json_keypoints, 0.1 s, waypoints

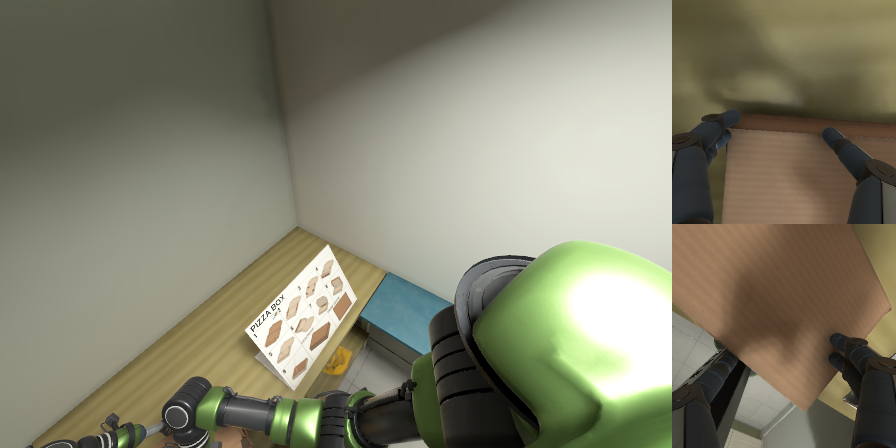R 341 174 962, 6 -1 -100, 91 -41 6, 101, tips 0 -61 145, 12 58 147, -12 57 147. L 463 341 922, 3 -2 -100, 20 -98 3, 95, tips 0 51 145, 12 -55 147, -12 -65 144. Base. Head -33 41. Camera 98 -44 1833, 63 -41 -66, -54 -84 0
{"right": {"points": [334.0, 174.9, 1082.1, 286.1, 198.8, 958.8, 396.5, 149.5, 965.8], "thumb": [0.0, -60.6, 144.9], "index": [11.5, 57.6, 147.0], "middle": [-11.5, 57.4, 146.8]}, "left": {"points": [458.6, 343.4, 1042.1, 474.1, 284.6, 923.9, 451.5, 396.8, 920.5], "thumb": [0.0, 51.4, 144.5], "index": [11.5, -54.9, 146.6], "middle": [-11.5, -65.4, 143.9]}, "base": [0.0, 0.0, 0.000], "head": [-0.571, 0.723]}

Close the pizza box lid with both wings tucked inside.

{"right": {"points": [333.9, 180.0, 1066.9, 291.0, 204.4, 942.5, 396.9, 152.3, 952.1], "thumb": [0.0, -59.3, 145.3], "index": [11.5, 57.5, 146.9], "middle": [-11.5, 56.3, 147.0]}, "left": {"points": [449.6, 333.6, 1020.4, 461.1, 278.0, 900.6, 439.9, 388.6, 900.1], "thumb": [0.0, 57.9, 146.6], "index": [11.5, -55.0, 146.5], "middle": [-11.5, -46.9, 147.9]}, "base": [0.1, -0.1, 0.001]}
